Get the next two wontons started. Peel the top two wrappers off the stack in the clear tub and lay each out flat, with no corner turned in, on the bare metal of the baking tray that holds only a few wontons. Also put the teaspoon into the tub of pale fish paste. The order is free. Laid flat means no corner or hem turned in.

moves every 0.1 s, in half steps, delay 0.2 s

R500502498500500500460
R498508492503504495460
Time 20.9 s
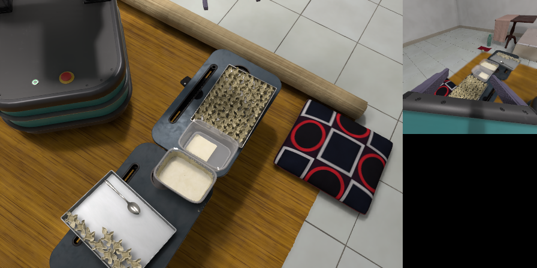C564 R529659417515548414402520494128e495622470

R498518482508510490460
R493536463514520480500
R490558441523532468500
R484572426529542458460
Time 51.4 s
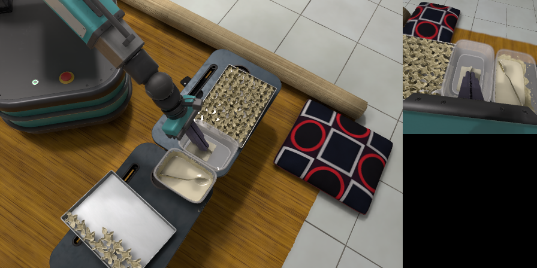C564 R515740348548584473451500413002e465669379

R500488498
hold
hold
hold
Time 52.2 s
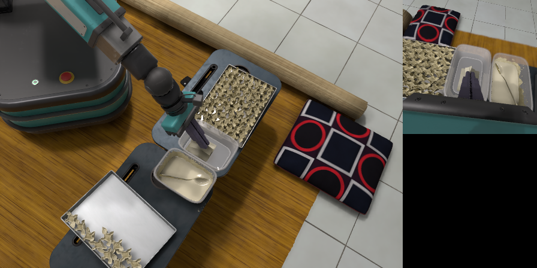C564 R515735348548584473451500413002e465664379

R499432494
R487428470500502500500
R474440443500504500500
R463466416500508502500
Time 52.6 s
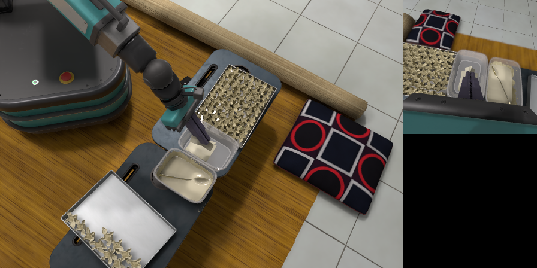C564 R515725347548584473451500413002e464656379

R455490402500510502500
R450502395500510500500
R444504396498508500500
R438504400499508502500
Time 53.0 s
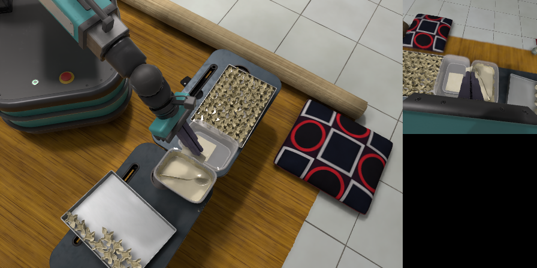C564 R508716332546584472447500415002e459648367

R437502402500510500500
R433502403500510500500
R430504406498508500500
R428506408498508500500
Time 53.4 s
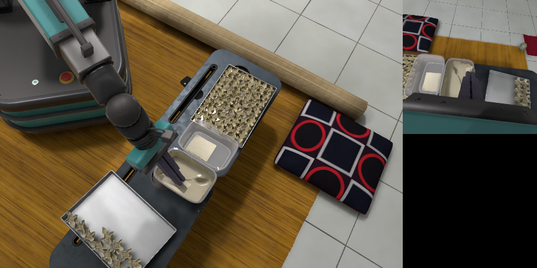C564 R495716310544584469442501418002e450649350

R430510414498508500500
R440530430498506500500
R455552449498506500500
R474570471
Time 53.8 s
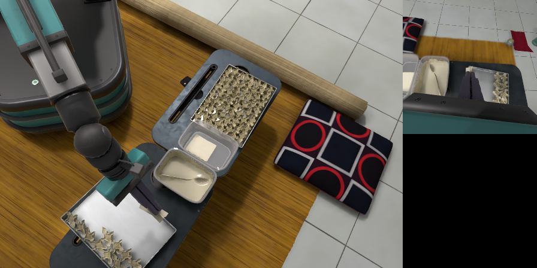C564 R480717291543584467438500422002e439650335

R489578490
R498568499
R500554500
R500544500
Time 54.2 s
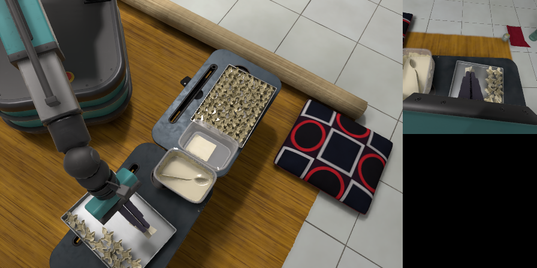C564 R474730284542584465436500423002e435661329

R500540500
R500532500
R500524500
hold
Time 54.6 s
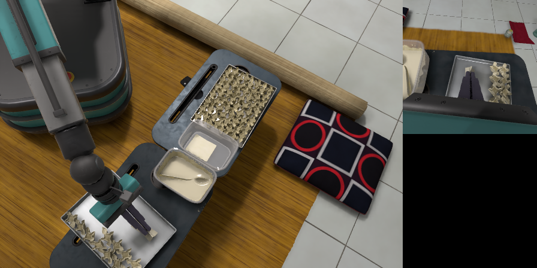C564 R473739284542584465436500423002e435670329

hold
hold
R500506500502500500531
hold
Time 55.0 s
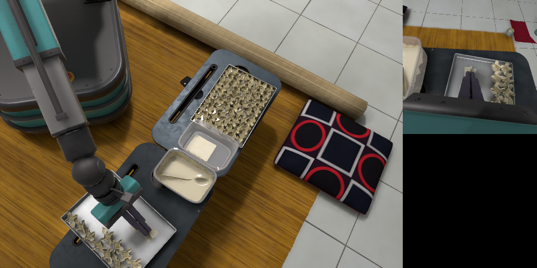C564 R474742284542584465436500423002e435672329

hold
hold
hold
hold
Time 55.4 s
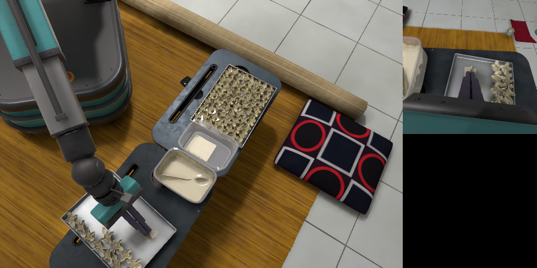C564 R474742284542584465436500423005e435672328

hold
hold
hold
hold
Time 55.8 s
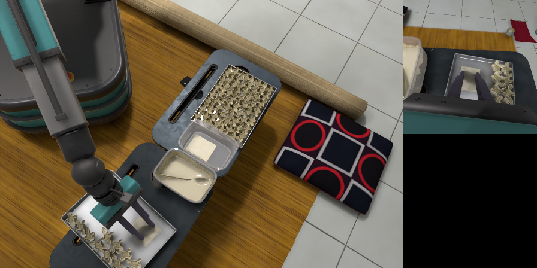C564 R474742284542584465436500423033e435672328

hold
hold
hold
R500492500
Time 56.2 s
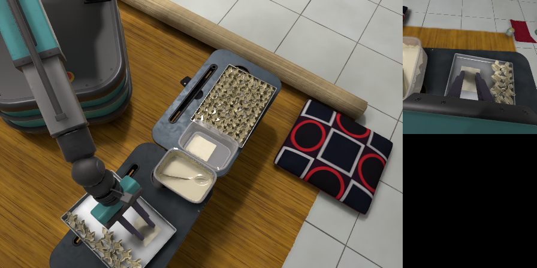C564 R474742284542584465436500423033e435672328

R500476500
R500448500
R503426503500500500525
R518424522500498500500
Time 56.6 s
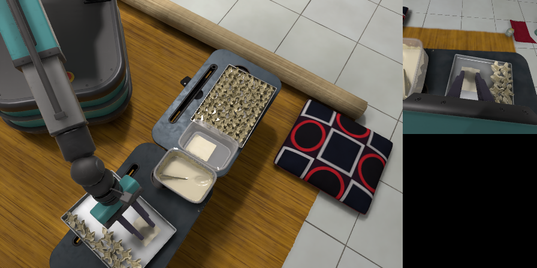C564 R474739284542584465436500423033e435670329

R537436540500496502500
R554464561500494502500
R563490573500494500500
R567502580500494500500
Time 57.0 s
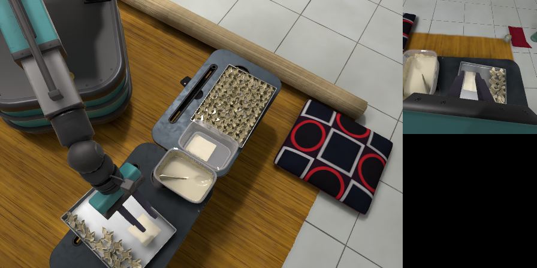C564 R477724289542584466437500422038e437656333

R566502583500492500500
R562504586502492500500
R561504588502492500500
R559504589500492500500
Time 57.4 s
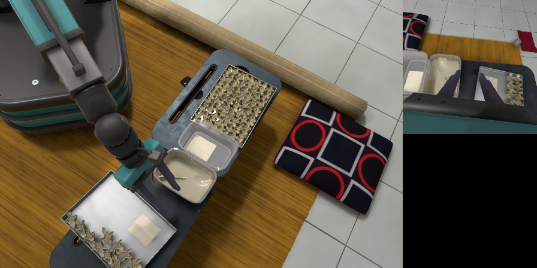C564 R491722305543584467441499420058e448654346

R555502591500492498500
R550502593501492498500
R548502593501492498500
R545502590502492500500
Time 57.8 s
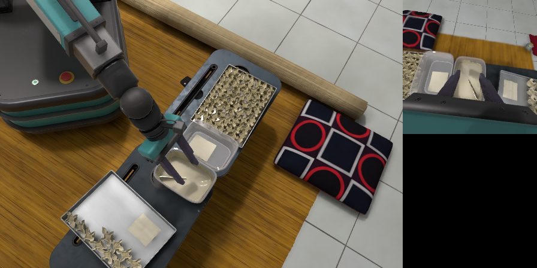C564 R504723324544584470445499417058e457654362

R538502581500492500500
R527504561500492498500
R518504539
R508502517
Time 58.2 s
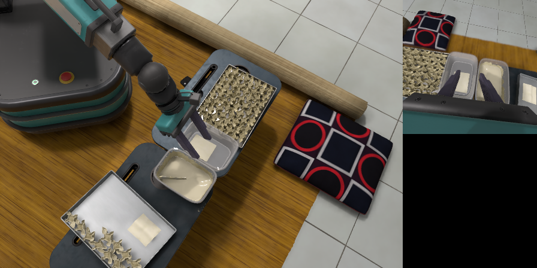C564 R513722343546584472449499414058e463653376

R503502505
hold
hold
hold
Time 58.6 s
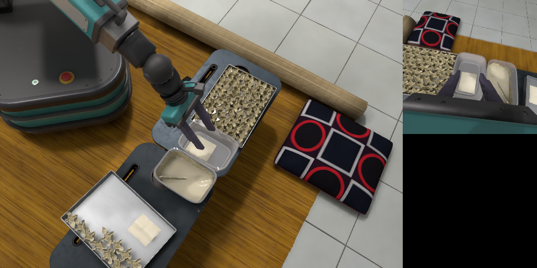C564 R516722348547584473451499413058e464654380

hold
R498512499502500500479
R498526499
R500546498
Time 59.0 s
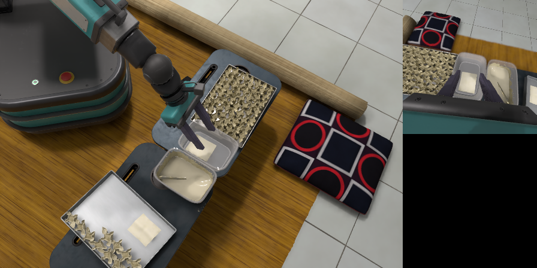C564 R516722348548584473451500413058e464654380

R500560500
R498562500
R498554500
R498540499
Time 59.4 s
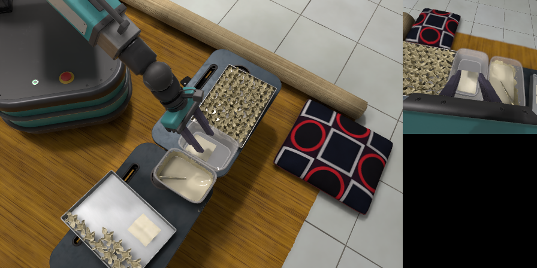C564 R515731348548584474451500413043e464661379

R500526498
R500518500
R500514500
hold
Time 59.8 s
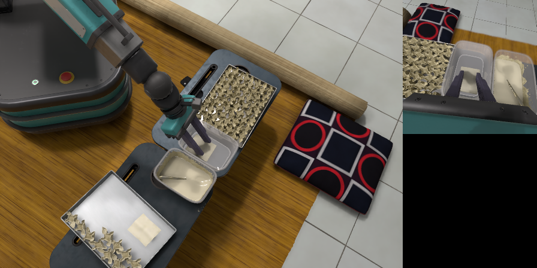C564 R515739348548584474451500413037e464668379

R500504500
R500504500
hold
hold
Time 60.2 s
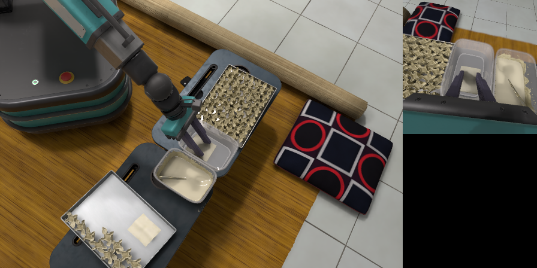C564 R515741348548584474451500413037e464669379

R500504500500500500491
hold
hold
hold
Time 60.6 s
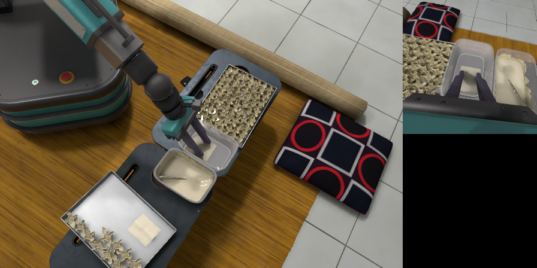C564 R515741348548584474451500413037e464669379

hold
hold
hold
hold
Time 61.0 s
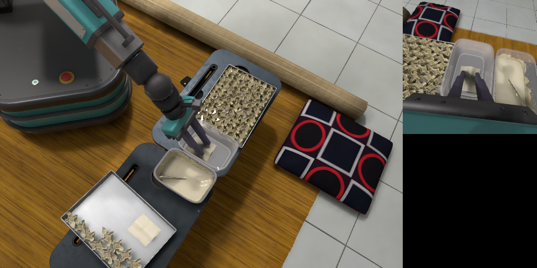C564 R515741348548584474451500413029e464670379

R500504500500500500493
R500502500
R500502500500500500493
hold
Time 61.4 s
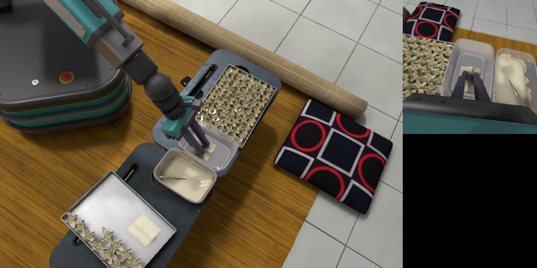C564 R515741348548584473451500413022e464670379

R500502498500500500494
hold
R500504500500500500497
hold
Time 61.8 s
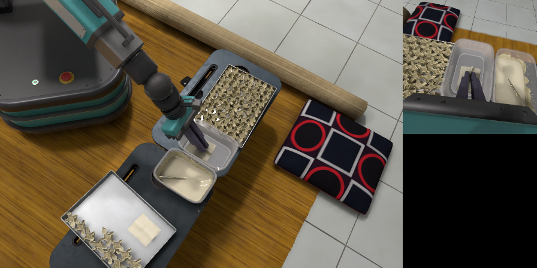C564 R515741348548584473451500413008e464669379

R502502500500500502497
hold
R500502500500500500500
R500504500500500500504
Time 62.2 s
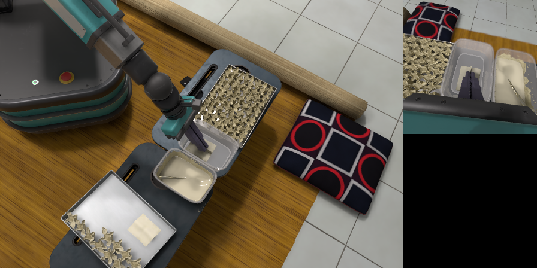C564 R515741348547584473451500413002e465669379

hold
hold
hold
hold
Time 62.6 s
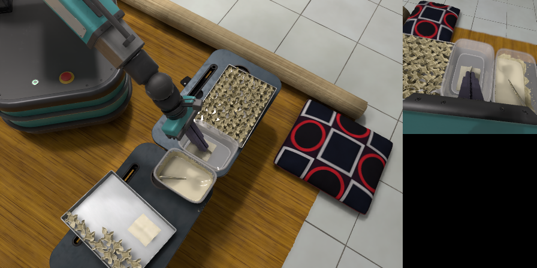C564 R515741348547584473451500413002e465669379

hold
R500494498
R500484498
R500470500
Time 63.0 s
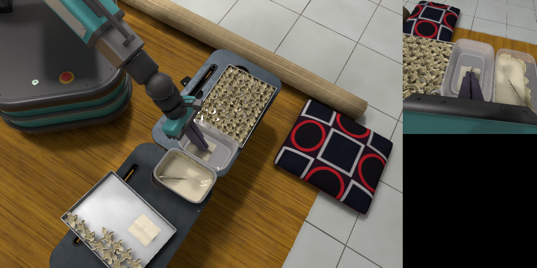C564 R515741348547584473451500413002e465669379

R500458500
R500442500
R500430500
R500430500
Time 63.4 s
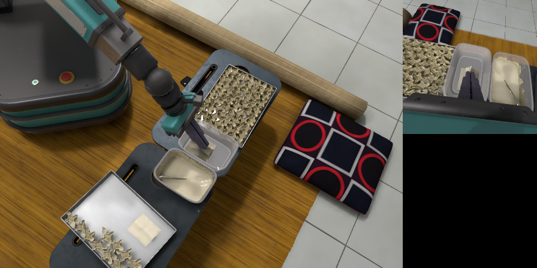C564 R515734348547584473451500413002e465664379

R500440500
R500458500
R500474500
hold
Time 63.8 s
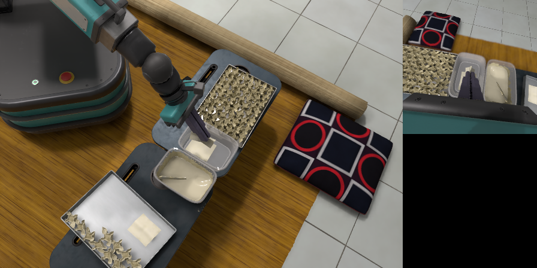C564 R515720348547584473451500413002e464651380

hold
R501502498
hold
hold
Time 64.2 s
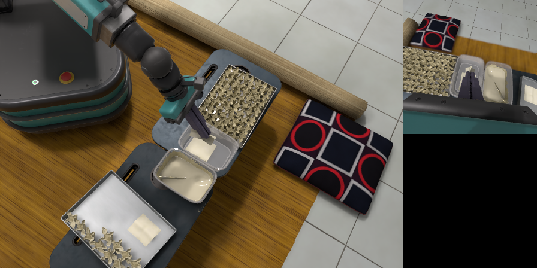C564 R515716348547584473451500413002e463648380

hold
hold
hold
hold
